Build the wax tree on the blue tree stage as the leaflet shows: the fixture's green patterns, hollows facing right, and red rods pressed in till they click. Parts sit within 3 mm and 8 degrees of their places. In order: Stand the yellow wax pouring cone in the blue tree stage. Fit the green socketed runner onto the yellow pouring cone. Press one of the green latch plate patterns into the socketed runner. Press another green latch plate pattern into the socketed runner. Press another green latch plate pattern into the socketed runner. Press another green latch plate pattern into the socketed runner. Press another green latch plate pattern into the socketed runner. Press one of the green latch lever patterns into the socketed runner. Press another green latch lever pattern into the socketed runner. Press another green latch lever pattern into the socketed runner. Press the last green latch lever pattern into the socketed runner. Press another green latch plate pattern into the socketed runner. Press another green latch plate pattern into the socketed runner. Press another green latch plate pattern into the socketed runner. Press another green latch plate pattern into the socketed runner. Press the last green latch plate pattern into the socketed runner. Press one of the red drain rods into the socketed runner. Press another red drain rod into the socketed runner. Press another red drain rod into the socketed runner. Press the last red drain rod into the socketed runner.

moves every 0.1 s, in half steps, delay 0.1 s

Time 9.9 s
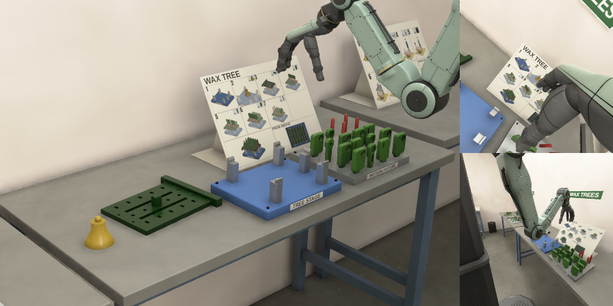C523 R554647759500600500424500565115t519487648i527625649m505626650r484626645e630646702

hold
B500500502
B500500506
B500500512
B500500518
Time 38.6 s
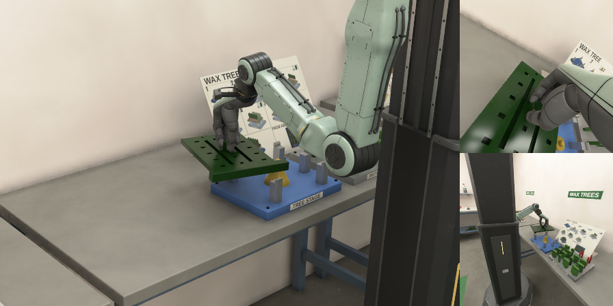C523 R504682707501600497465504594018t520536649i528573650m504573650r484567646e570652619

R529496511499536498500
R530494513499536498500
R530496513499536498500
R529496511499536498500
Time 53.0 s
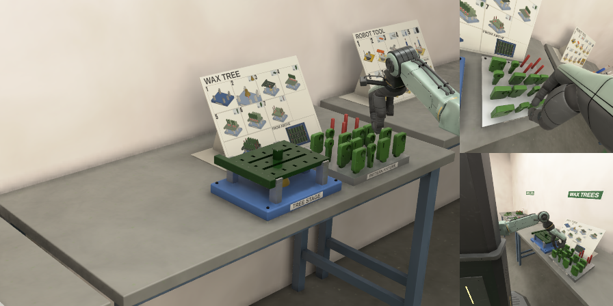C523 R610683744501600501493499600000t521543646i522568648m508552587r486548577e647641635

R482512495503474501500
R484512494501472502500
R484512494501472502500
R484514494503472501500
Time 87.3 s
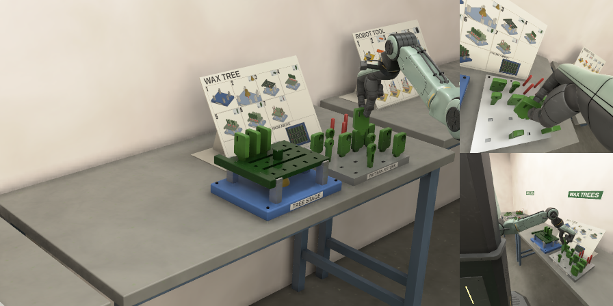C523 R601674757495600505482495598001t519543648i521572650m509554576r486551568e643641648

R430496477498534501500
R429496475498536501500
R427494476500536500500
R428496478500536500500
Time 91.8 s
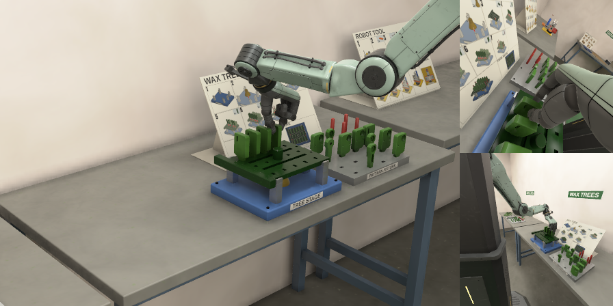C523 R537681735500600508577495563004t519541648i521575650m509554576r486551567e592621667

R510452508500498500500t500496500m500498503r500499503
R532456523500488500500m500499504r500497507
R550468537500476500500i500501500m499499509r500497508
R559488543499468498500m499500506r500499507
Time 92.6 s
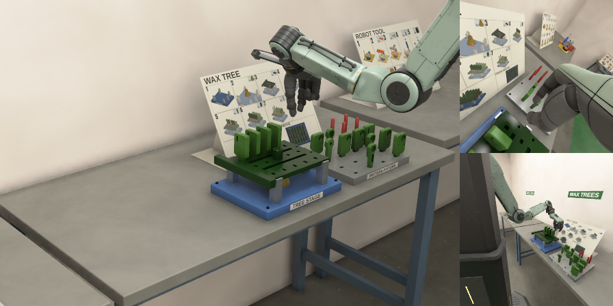C523 R554671748498600506555496584010t519535648i521577650m508552584r486548578e609631665

R558520546502464499500m500500503
R560518545502462499500
R559518543502462499500m500500503
R559520543502464499500
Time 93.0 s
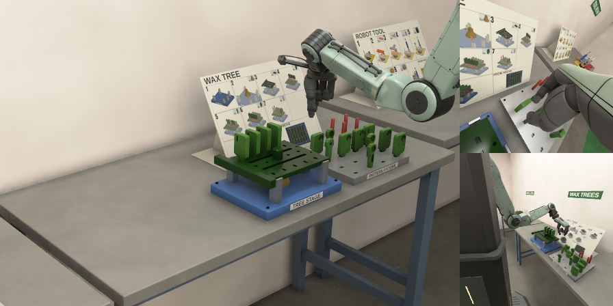C523 R567675758498600506528495596010t520535648i521577650m508552588r486548579e622635663

R560520545500464500500
R558518546500464500500
R558518546502464499500
R560520545502464499500
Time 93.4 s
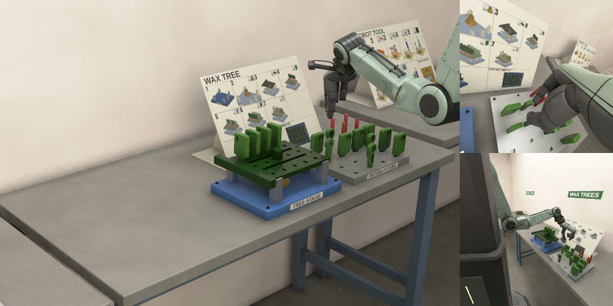C523 R580679768497600505500495600010t520535648i521577650m508552590r486548579e631637663

R559520543502464499500
R558518546502464499500
R558518546502464499500
R560520545502464499500
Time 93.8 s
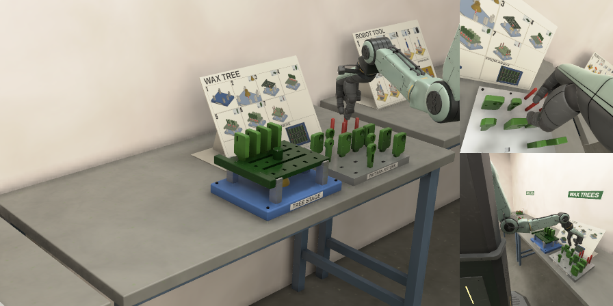C523 R593683778497600504472495596010t520535648i521577650m508552590r486548579e636637667

R559522543500464500500
R557524544502464499500
R557528544502466499500
R556536540502474499500
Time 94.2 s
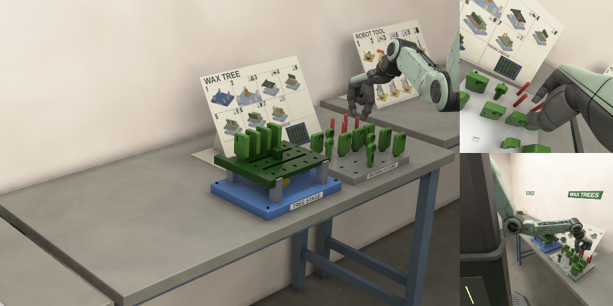C523 R606688788496600504446495584010t520535648i521577650m508552590r486548579e641633678

R546544534502484499500
R526546519
R509538505499498498500
R502522499
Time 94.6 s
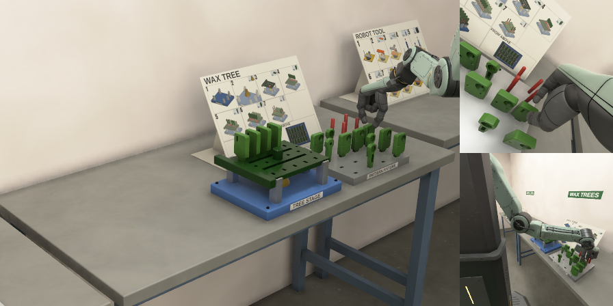C523 R616698795496600504435494576010t520535648i521577650m508552590r486548579e645628688

hold
hold
R499500498
Rt500503500i500497500
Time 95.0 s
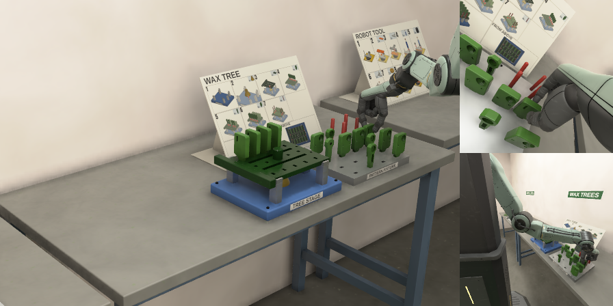C523 R616700795497600504435495576010t520535648i521577650m508552590r486548579e645628689

hold
Ri500496500
Rt500503500i500496500
Ri500496500
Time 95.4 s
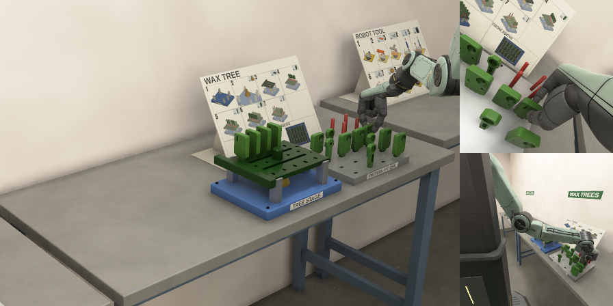C523 R616701795497600504435495576006t520538648i521574650m508552590r486548579e644628689

Ri501496500
Rt500498500i500500501
Rt500502499i500497499m500500499
Rt501507498i501494497m500500496r500500497
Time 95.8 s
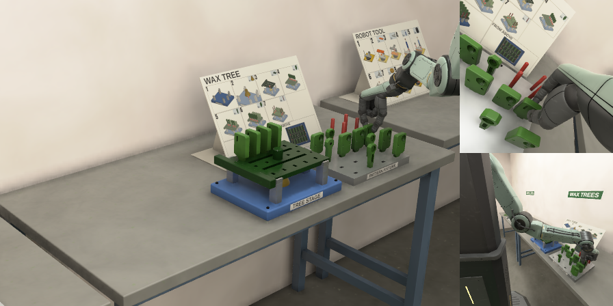C523 R616700795497600504435495576004t520539648i522571651m508552590r486548579e644628689

R500496500t501511498i502490497r500500496
R500476500m500500496
R500454500t500509498m500500496r500500497
R500426500500504500500m500500496r500500497
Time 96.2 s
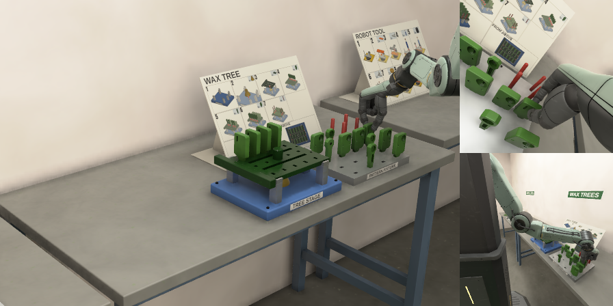C523 R616697795497600504435495576001t520541648i522570650m508552585r486548576e644628688

R499408498500508500500i501491497m500500496r500500497
R486412489500518500500t501508498m500500496r500501497
R473430479498530501500m500500496r500501497
R457452469498536501500
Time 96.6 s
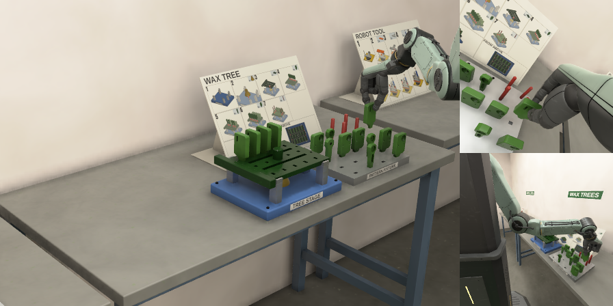C523 R615681794497600505441494581001t519541648i522570650m508553580r486549572e644630684

R445468461500538500500m500501497r500501497
R441480457500538500500
R441488457500538500500
R441494457499538498500t502509497r500502499
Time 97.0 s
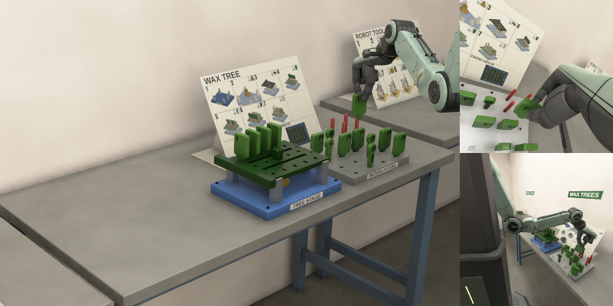C523 R604672786498600505467494594002t519541648i522570650m508553577r486550568e638634674

R441496457500538500500
R441498457498538501500
R438498456498538501500
R439498458500536500500
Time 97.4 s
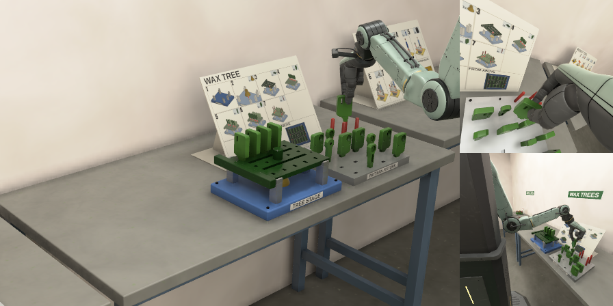C523 R591671777499600505496495600002t520541648i522570650m508554576r486552567e633636668

R441498457499536498500
R441498457497538499500
R439498458498538501500
R439500458498538501500
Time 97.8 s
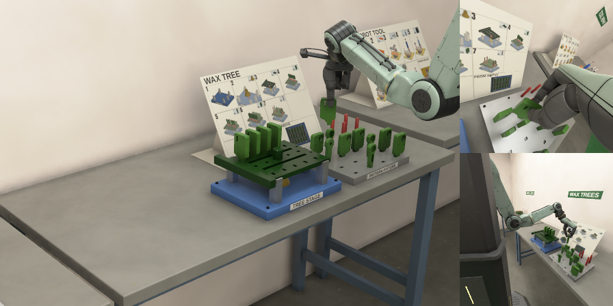C523 R578671767501600506525494597002t520541648i522570650m508554576r486552567e625635667

R440500455498538501500
R441498457497536499500
R439498458497536499500
R439500458498538501500
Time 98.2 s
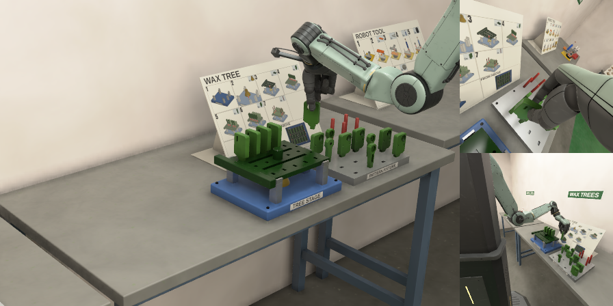C523 R564671757502600505552495585002t520541648i522570650m508554576r486552567e613631668

R441504457498536501500
R440508455497530499500
R441512457497524499500
R458522471
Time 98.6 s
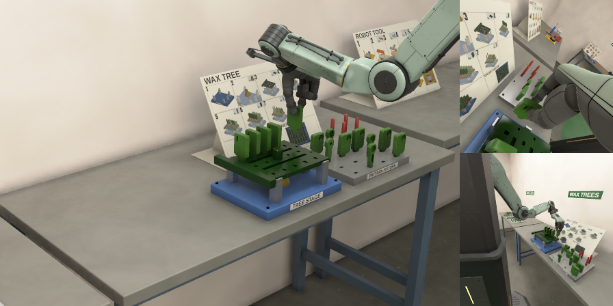C523 R551672747503600504573495568002t520541648i522570650m508554576r486552567e599624671

R480528485498504501500
R493518494
hold
hold
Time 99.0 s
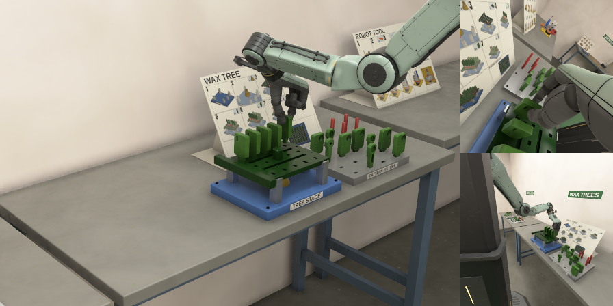C523 R545676743504600504577495563002t520541648i522570650m508554576r486552567e594620671

R502506499501502502500
R502512499503504503500
R502512499
R500508500
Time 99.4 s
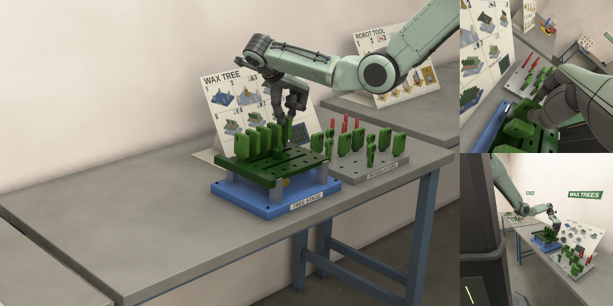C523 R545678743503600504578495562002t520541648i522570650m508554576r486552567e594621671

R500508500
R500508500
R500506500
hold
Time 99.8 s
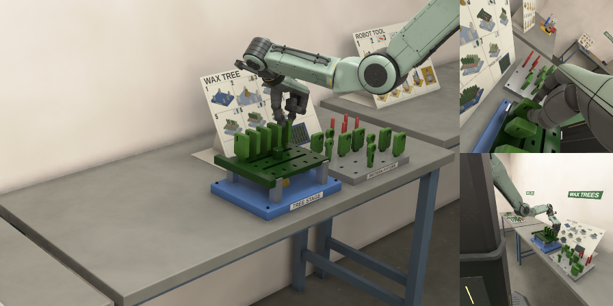C523 R545680743502600505578495562002t520541648i522570650m508554576r486552567e594621671

hold
R500504500t503512496i501489496r500499500
R500508500t504521493i503480492m500500501r500499501
R500510500t505528489i505474488
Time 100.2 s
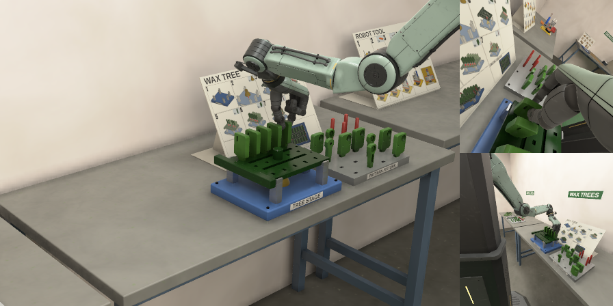C523 R545681743502600505578495562001t520541648i521570650m508554576r486552568e594621671

R500514500i505473488m500501500
R501520497t504528489m500500499r500500499
R501524497m500500499
hold
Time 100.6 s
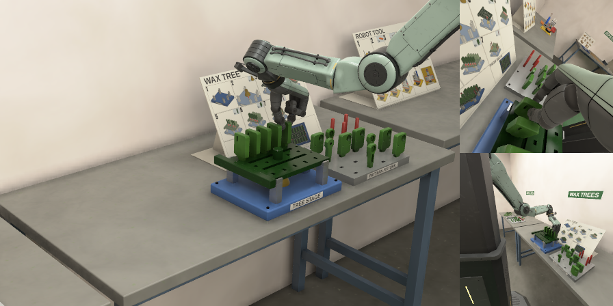C523 R545681743502600505578495562000t520542647i522569650m508554576r486551568e594620671

R500522500t502527490i504472488r500501500
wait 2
R500516500t501514496i501485495
R500510500t500499500i499500500r500499500
R500506500
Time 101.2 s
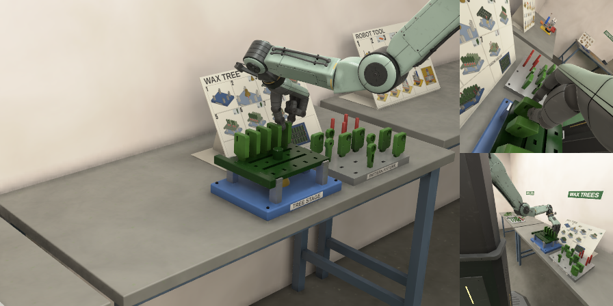C523 R545681743502600505578495562000t520542648i523570650m508554576r486552567e594620671

R500502500t500499500i500500499
R500498500i500500499
Rt500499500
R500492500t500497500i500502500
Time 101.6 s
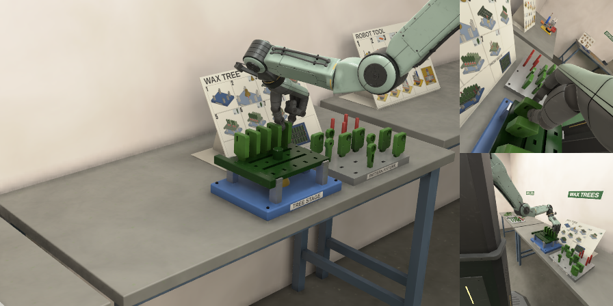C523 R545681743502600505578495562003t520540648i522572650m508554576r486551568e594621671

R502484499
R504468500t501498499
R512456501500496500500t500499500i499502500m500499506r500499505
R528460505500484500500i499502500m500500507r500497507
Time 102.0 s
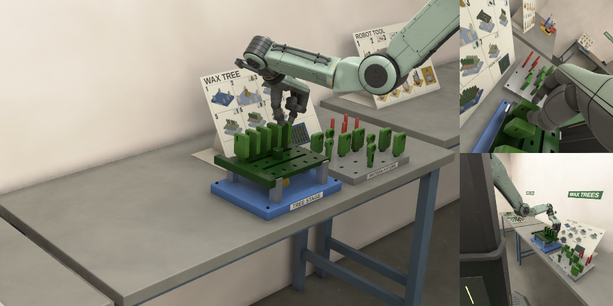C523 R545677743502600505578495562007t520538648i522574650m508554576r486551568e595621671

R546474505501474497500m500499506r500497508
R555490506501468497500i499501500r500499506
R554500508501464497500t500499501m500500503r500500505
R552508509501464497500
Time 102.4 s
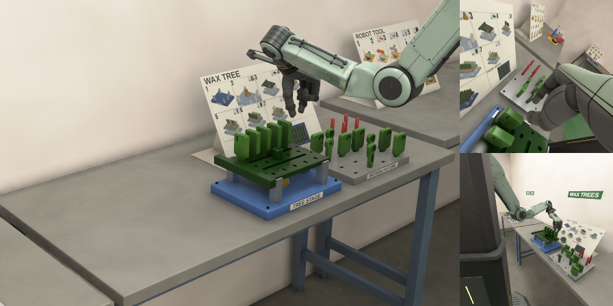C523 R554671744502600505566495575008t520537648i521576650m508552583r487548576e605628666

R552512507502464499500m500500503
R551516505502464499500m500500503
R552516507504464498500
R550516508504464498500m499500503
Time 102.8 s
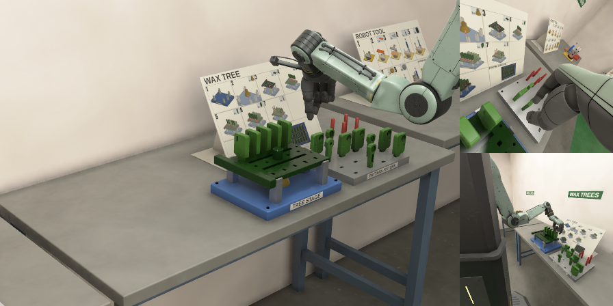C523 R565673746502600506542494591009t520536649i521576650m508552587r486548579e620636659

R549516506502464499500
R549518506503464501500
R549518506503466501500
R551518505503466501500
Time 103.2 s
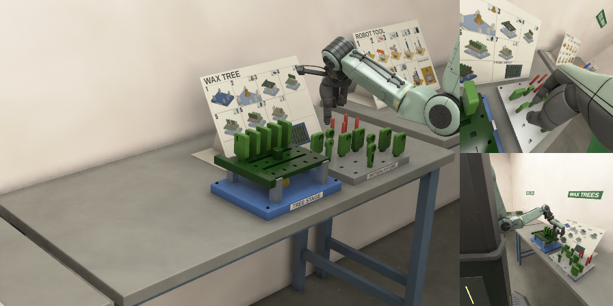C523 R576677748500600508515492599009t520536649i521576650m508552589r486548579e634640651

R552518507503464501500
R550518508502464499500
R549518506504466498500
R547520507504464500500
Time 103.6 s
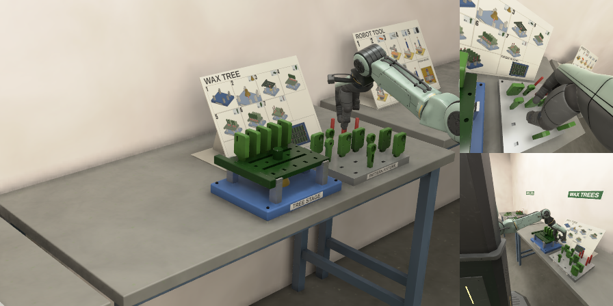C523 R587681749498600509487491599009t520536649i521576650m507552589r486548579e643641644

R547522507503464501500
R549524506503464501500
R547526507502464499500
R545528508502464499500
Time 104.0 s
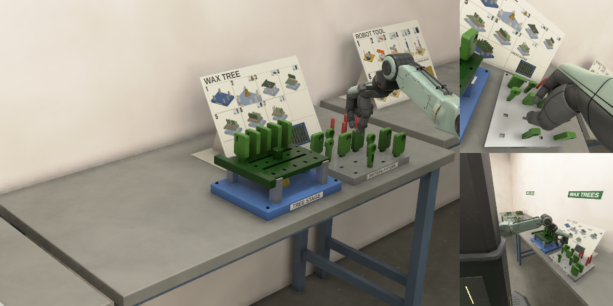C523 R598686751495599510460489591009t520536649i521576650m507552589r486548579e646641639

R541532508503466501500
R538546507500472500500
R533554505500480500500
R518550501
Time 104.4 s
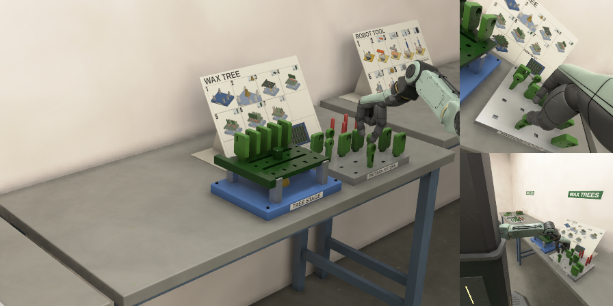C523 R608695753492599509437488577009t520536649i521576650m507552589r486548579e646641642

R504540500
R500522500
hold
R500500500
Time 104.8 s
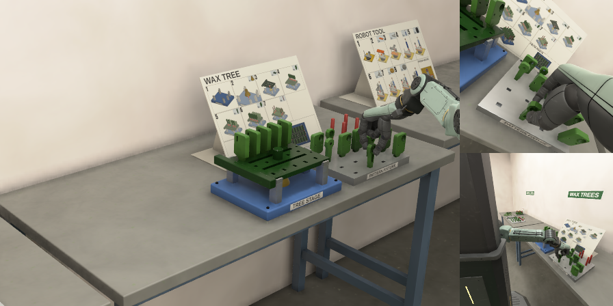C523 R609702753492599509436488575009t520536649i521576650m507552589r486548579e646641643

hold
Rt500502500
R502500499t500506500i500496500
R504498498
Rt500505500i501496500
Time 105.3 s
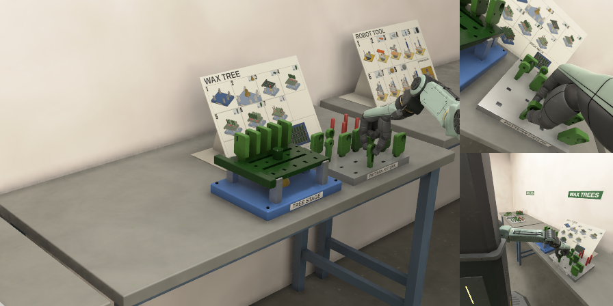C523 R610702753492599509436488576005t520539649i521574650m507552589r486548579e646641643

Rt500505500i501496500
Rt500505500i501496501
Rt500501500i499500500
Rt500504498i500496498m500500499r500500499
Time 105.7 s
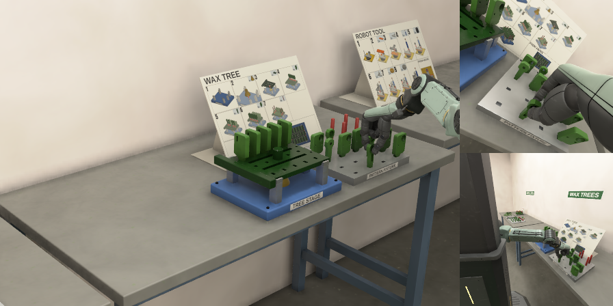C523 R610702753492599509436487576000t520543649i522571651m507552589r486548579e646641642

Rt501509496i501491496m501500496r500500497
Rt501512496i502489496r500500496
R500496500i502491497m500500496
R498480501t501508498i501493498m500500496r500500497
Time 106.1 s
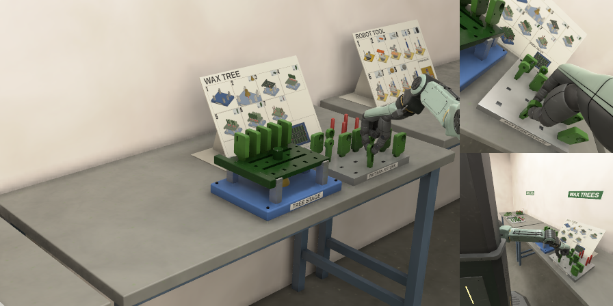C523 R610702753492599509436487576000t520547648i522568649m508553586r486548576e646641642

R495460498500498500500i501493498m500500496r500500497
R482438490500490500500t501507498i501492498m500500496r500500497
R467430480500480500500i501491497m500500496r500501497
R453438473500470500500
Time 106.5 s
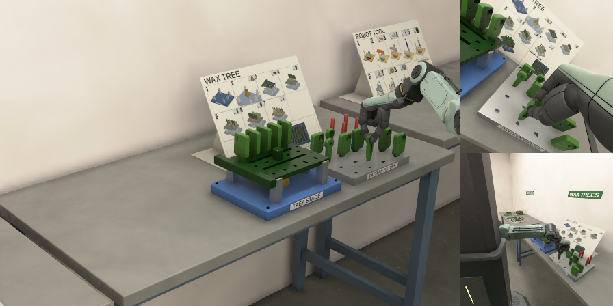C523 R607691751491599509432487572000t520547648i522568649m508553581r487548572e646641642

R442452469500464500500t501508497m500500497r500501497
R434464466498464501500
R431472465498462501500m500501497r500501498
R431478464498462501500
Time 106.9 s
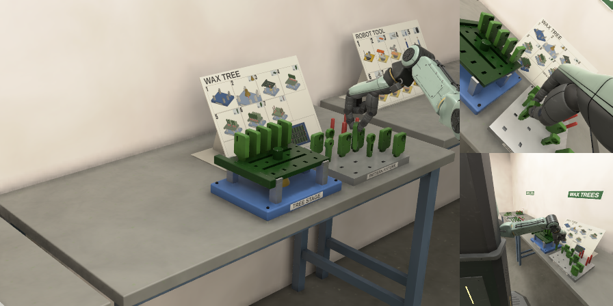C523 R594681744490599507415488552000t520547647i522568649m508553577r486550569e645641645

R430480462498462501500t501508498r500502499
R430482462498462501500
R430484462498462501500
R431484464498462501500
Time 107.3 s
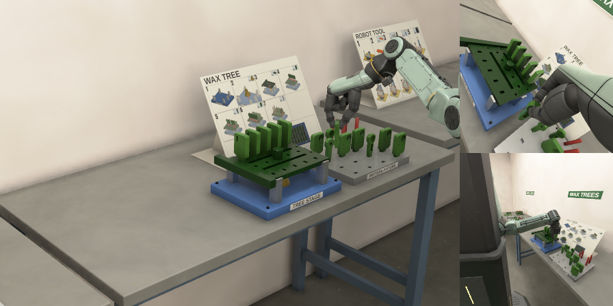C523 R578677735489599504404488526000t520547648i522568649m508554576r486552568e643641650

R431484464499464503500
R428484463499464503500
R428484463498462501500
R430484462498462501500
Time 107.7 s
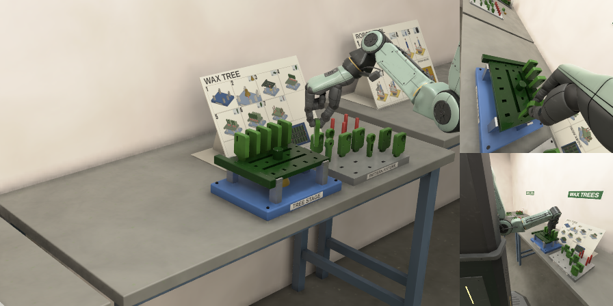C523 R563674727488599500401488498000t520548648i522568649m508554576r486552568e638639656

R430484462498464501500
R428482463499462503500
R428482463499462503500
R430486462498464501500
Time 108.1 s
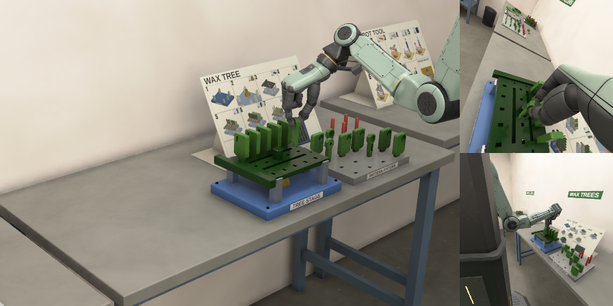C523 R547670719488599497405488470000t520548648i522568649m508554576r486552568e629636664

R430488462498464501500
R428494463498464501500
R429502464500466500500
R437520467501472502500
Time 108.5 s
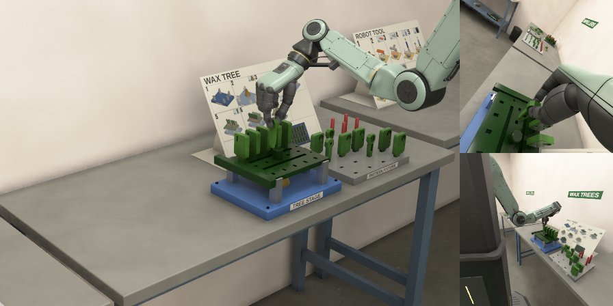C523 R531669710490599493418488445000t520548648i522568649m508554576r486552568e617631672

R447536471499482503500
R470542483498492501500
R490538493
R500522500
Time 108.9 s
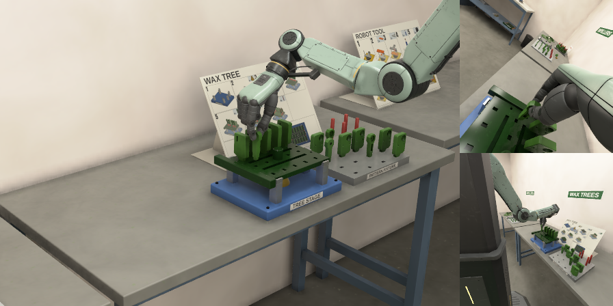C523 R521676705491599491425488435000t520548648i522568649m508554576r486552568e608627674

R503506501
hold
hold
R503504501500508504500
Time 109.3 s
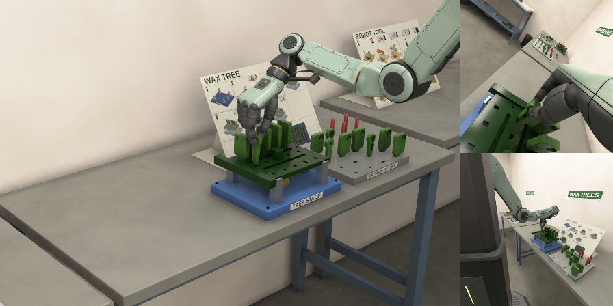C523 R522678705491599491425487435000t520548648i522568649m508554576r486552568e608627674

R507510501498516505500
R506514499499512503500
R503512501
R500510500
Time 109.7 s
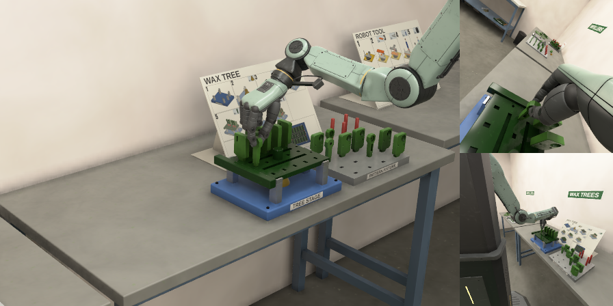C523 R522680705488599492420485441000t520548648i522568649m508554576r486552568e612629672

hold
hold
hold
hold
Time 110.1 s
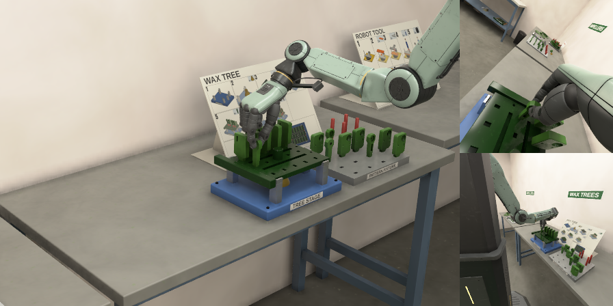C523 R522681705488599492420485441000t520548648i522568649m508554576r486552568e612629672

hold
R500504500t502515495i503484494m500500501
R500508500t504525490i505475489
R500510500t504525489i505474488
